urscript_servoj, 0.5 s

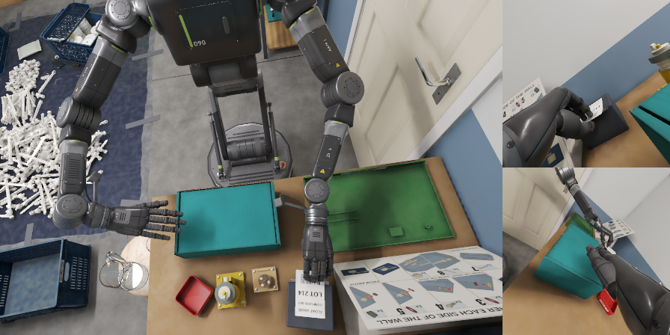R joints 59 40 -48 61 107 -80 -75, 546 -241 979, 3 22 -97, 13 97 22, 30, tips 55 104 74, 27 143 97, 5 153 102, -18 145 98, -39 118 91. L joints 54 26 -66 58 -32 -16 95, 731 177 934, 66 -13 -74, -73 14 -67, 6, tips 15 -36 125, 21 -57 126, 4 -58 126, -12 -59 122, -27 -61 109. Torso joints 374. Base. Camera 790 110 1776, -43 -6 -90, 10 99 -11
servoj([1.0225, 0.7016, -0.8310, 1.0616, 1.8697, -1.3940, -1.3004]) # right
rq_move(176) # right
set_thumb([0.055, 0.104, 0.074]) # right
set_index([0.027, 0.143, 0.097]) # right
set_middle([0.005, 0.153, 0.102]) # right
set_ring([-0.018, 0.145, 0.098]) # right
set_little([-0.039, 0.118, 0.091]) # right
servoj([0.9398, 0.4601, -1.1464, 1.0045, -0.5630, -0.2838, 1.6648]) # left
rq_move(238) # left
set_thumb([0.015, -0.036, 0.125]) # left
set_index([0.021, -0.057, 0.126]) # left
set_middle([0.004, -0.058, 0.126]) # left
set_ring([-0.012, -0.059, 0.122]) # left
set_little([-0.027, -0.061, 0.109]) # left
set_torso([0.374])
set_base([0.000, 0.000, 0.0000])

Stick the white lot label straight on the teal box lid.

servoj([1.0237, 0.6997, -0.8315, 1.0582, 1.8692, -1.3947, -1.3016]) # right
rq_move(177) # right
set_middle([0.004, 0.153, 0.102]) # right
set_ring([-0.017, 0.144, 0.098]) # right
set_little([-0.040, 0.123, 0.085]) # right
servoj([0.9402, 0.4586, -1.1457, 1.0014, -0.5641, -0.2821, 1.6653]) # left
rq_move(255) # left
set_thumb([0.015, -0.047, 0.122]) # left
set_index([0.021, -0.049, 0.124]) # left
set_middle([0.004, -0.053, 0.125]) # left
set_ring([-0.013, -0.051, 0.121]) # left
set_little([-0.028, -0.051, 0.109]) # left
set_base([0.000, 0.000, 0.0001])
